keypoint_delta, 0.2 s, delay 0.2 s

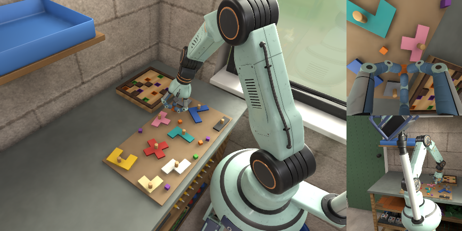R 45 681 758, -21 98 -1, -70 -14 69, 13, tips 0 -15 133, 13 7 133, -12 7 132. Base. Camera 737, 5 69 72, 100 -7 0

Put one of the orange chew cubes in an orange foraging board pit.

R393492564487499519512502506t500502499i496497497m503498498 B500500500
